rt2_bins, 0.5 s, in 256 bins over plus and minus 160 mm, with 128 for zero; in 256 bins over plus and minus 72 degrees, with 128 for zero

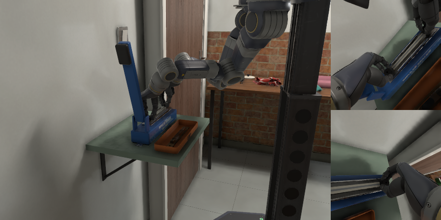R 441 -85 87, 1 0 -100, 67 -75 0, 14, tips 18 33 123, 26 58 124, 7 66 125, -10 43 56, -22 42 51. L 488 103 89, 0 0 -100, -85 53 0, 14, tips 21 -32 124, 25 -63 125, 3 -59 125, -10 -42 56, -22 -41 51. Base. Camera 275 1173 477, 13 -94 -31, -99 -13 -1

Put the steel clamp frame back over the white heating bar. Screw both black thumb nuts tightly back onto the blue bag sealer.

0 129 129 128 129 128 146 188 119 96 141 132 144 133 129 149 136 128 127 128 128 128 128 127 128 128 128 128 128 190 132 155 138 131 111 133 127 113 134 128 128 128 128 128 128 128 128 128
